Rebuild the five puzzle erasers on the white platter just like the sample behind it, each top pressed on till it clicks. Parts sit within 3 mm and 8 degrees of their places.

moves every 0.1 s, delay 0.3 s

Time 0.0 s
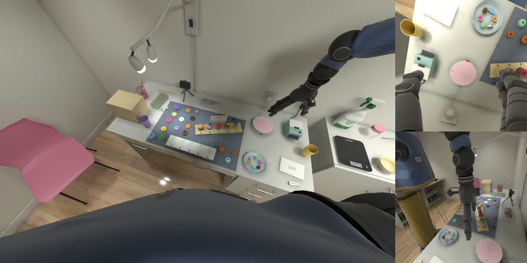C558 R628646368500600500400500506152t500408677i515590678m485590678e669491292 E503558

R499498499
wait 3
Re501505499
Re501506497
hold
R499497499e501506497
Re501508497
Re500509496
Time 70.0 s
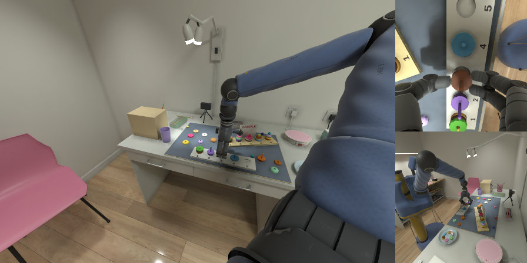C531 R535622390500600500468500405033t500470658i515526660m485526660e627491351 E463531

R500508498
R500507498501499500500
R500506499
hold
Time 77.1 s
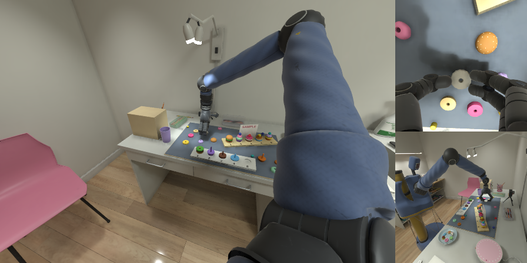C531 R513624449500600500468500405032t500471659i515525660m485525660e582487375 E463531

R519492448
R519494447
R519496446
R519496446
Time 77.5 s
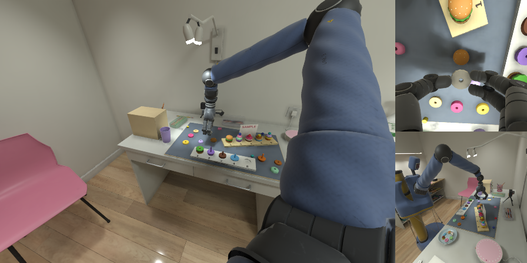C531 R519615432500600501468501405032t500471659i515525660m485525660e597482365 E463531

R519497448e538512481
R518499451
R515502458
R511503466
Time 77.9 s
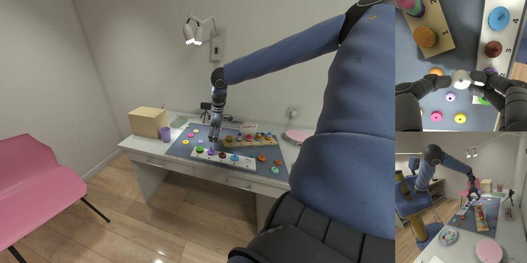C531 R527613410500600501468501405032t500471659i515525660m485525660e614483356 E463531

R507505478
R504505487
R502504494
hold
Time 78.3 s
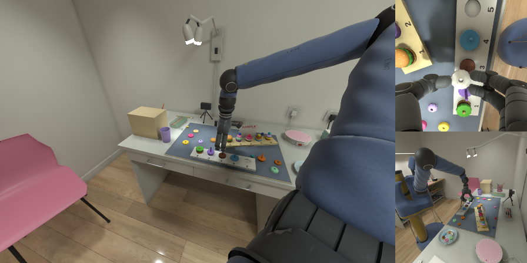C531 R534614393500600501468501405032t500471659i515525660m485525660e626488349 E463531

hold
hold
R500500498
R500502498
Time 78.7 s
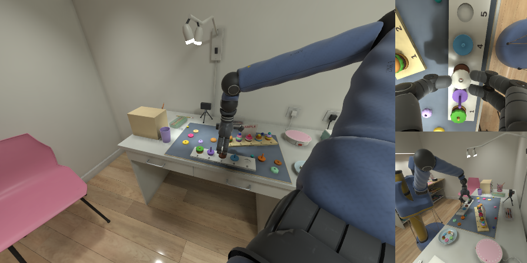C531 R535616390500600500468500405032t500471659i515525660m485525660e628489348 E463531

R500504498
R500506499
R500507499
R500507499
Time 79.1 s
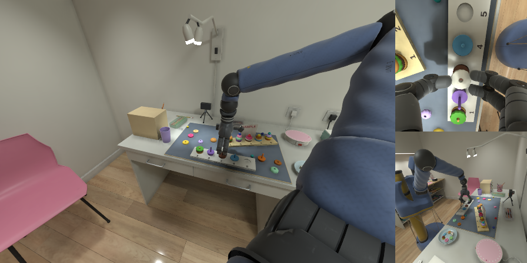C531 R535617390500600500468500405032t500471659i515525660m485525660e628489349 E463531

R500508499
R499508499
R499508499
R499507499
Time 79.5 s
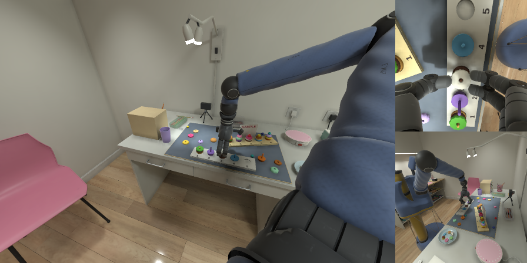C531 R535621390500600500468500405032t500471659i515525660m485525660e627491350 E463531

R500504498
hold
hold
hold
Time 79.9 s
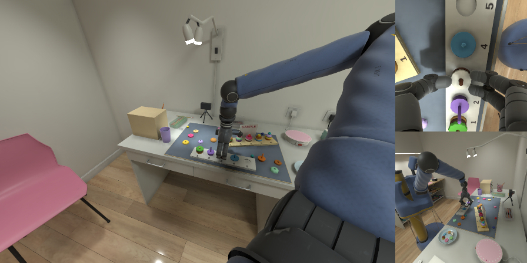C531 R535625390500600500468500405032t500471659i515525660m485525660e627493352 E463531

Rt500502499i500499500m500499500
Rt500499500i500499500m500499500
Rt500498500i500502500m500502500
Rt500497500i500503500m500503500
Rt500495500i500506500m500506500
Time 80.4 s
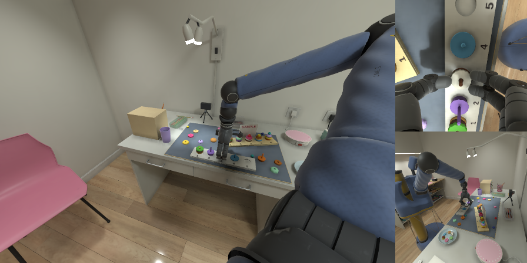C531 R535625390500600500468500405032t500471659i515525660m485525660e627493352 E463531

Rt500497500i500505500m500505500
Ri500504500
hold
R500496499
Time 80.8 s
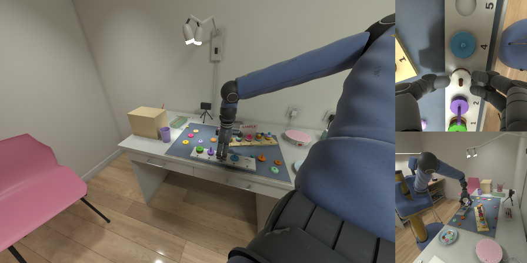C531 R535625390500600500468500405039t500467659i515529660m485529660e627493352 E463531

R500490499
R498483504t500498500i500503500m500503500
R496478513
R495479526t500498500m500503500
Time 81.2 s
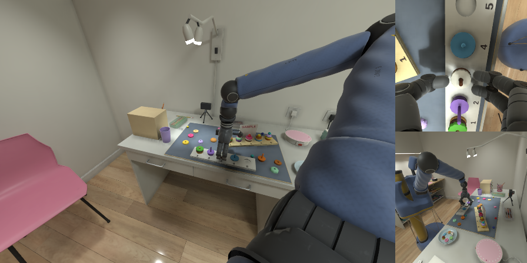C531 R535624390500600500468500405043t500466659i515532660m485531660e627493352 E463531

R493484539
R491491547
R490497550
R490501550
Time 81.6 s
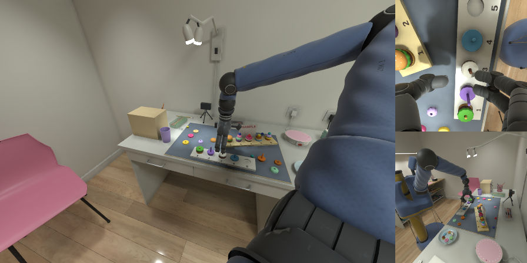C531 R534616398500600500468500405047t500465659i515534660m485534660e625489351 E463531

R491504550
R492508544
R494512534
R496513522
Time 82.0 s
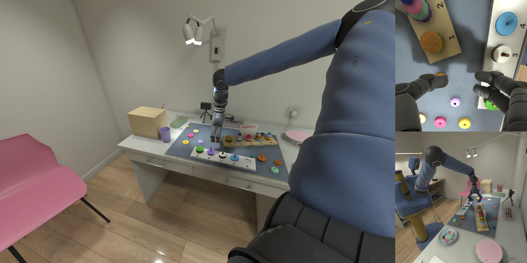C531 R529616419500600499468499405048t500464659i515534660m485535660e612485358 E463531

R498512511
R499507503
R500502499
hold
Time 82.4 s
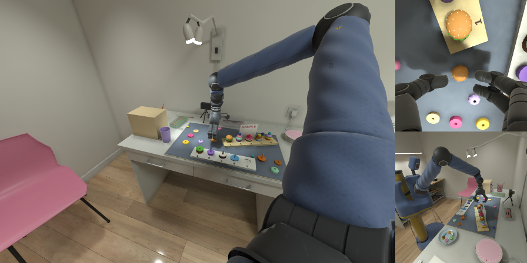C531 R527621433501600499468499405048t500464659i515534660m485535660e602486365 E463531

hold
hold
R500506499
R499512499
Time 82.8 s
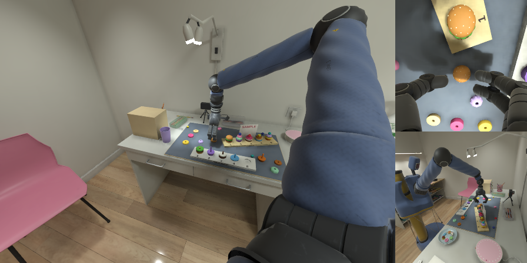C531 R527623433500600500468500405048t500464659i515534660m485535660e602488367 E463531

R500515499
R500514499
R500510499
R500506499
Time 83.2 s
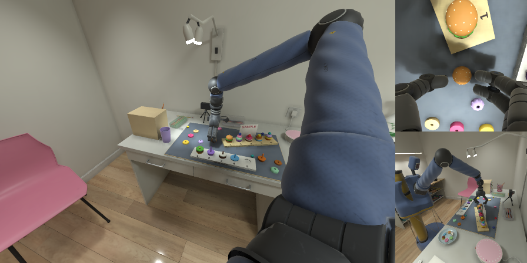C531 R527627433500600500468500405048t500464659i515534660m485535660e601489368 E463531

hold
hold
Rt500503500i500496500m500496500
Rt500504500m500495500
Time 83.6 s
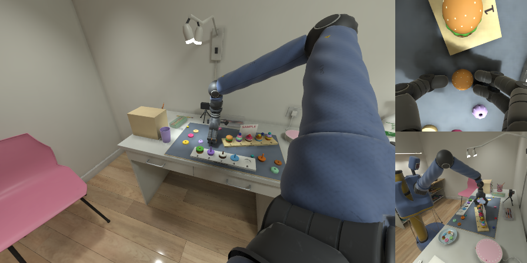C531 R527631433500600500468500405048t500464659i515534660m485535660e601491369 E463531

Ri500496500
Rt500506500i500495500m500495500
Rt500505500i500495500m500495500
Rt500505500i500495500m500495500
Rt500500499i500498500m500495500
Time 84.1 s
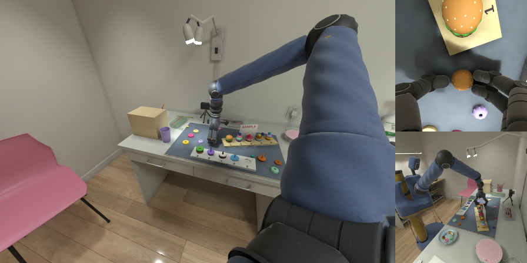C531 R527631433500600500468500405041t500467659i515531660m485531660e601491369 E463531

Ri500499499m500499499
Rt500501498i500498498m500498498
R499495499t500501499i500499499m500500499
R499489498t500502499i500498499m500498499
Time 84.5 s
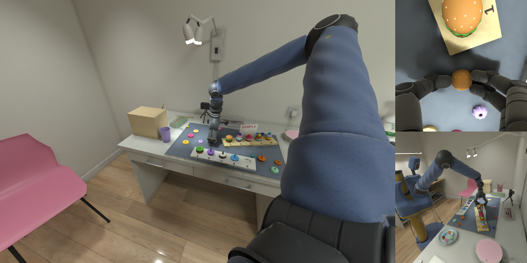C531 R527631433500600500468500405034t500471659i515527661m485527661e601491369 E463531

R498480496t500502500i500498500
R495473492
R487470482
R479472471
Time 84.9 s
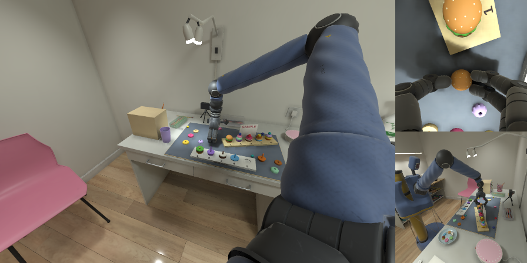C531 R527630433500600500468500405034t500470658i515527660m485527660e601491369 E463531

R473479463
R470487459
R469493457t500503499i500497499
R470495458
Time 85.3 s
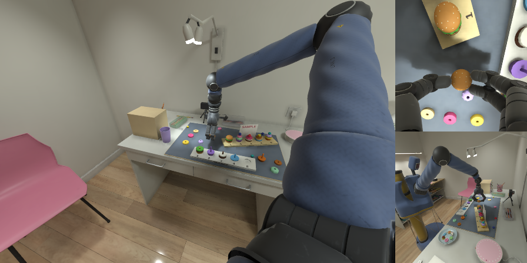C531 R522619426500600500468500405033t500471659i515526660m485526660e602485365 E463531

R475498464
R480501472
R487504482
R493505490
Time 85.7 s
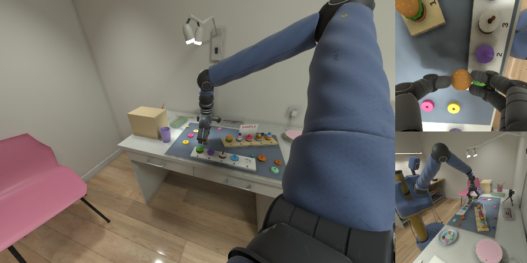C531 R509615409501600501468501405033t500471659i515526660m485526660e598480364 E463531

R497502495
hold
hold
hold
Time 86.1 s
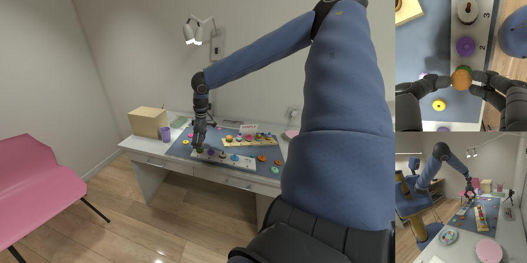C531 R504617401501600500468501405033t500471659i515526660m485526660e594479365 E463531

R499501498
R498503498
R499505498
R500506498
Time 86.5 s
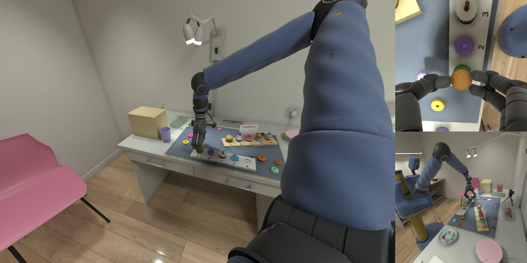C531 R503617401500600500468500405033t500471659i515527661m485527660e594479365 E463531

R500506498
R500504499t500502499i500498499
R500502499t500501500i500499500m500499500
Rt500499500i500501500m500501500
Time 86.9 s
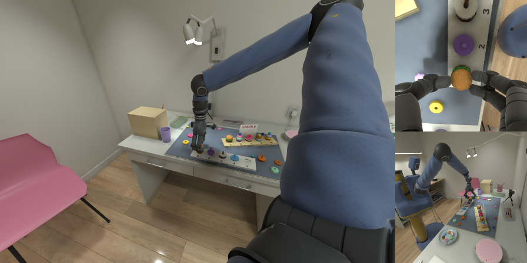C531 R503620400500600500468500405033t500471659i515527661m485527660e594480366 E463531

Rt500498500i500502500m500503500
Rt500496500i500504500m500504500
Rt500495500i500505500m500505500
Rt500497500
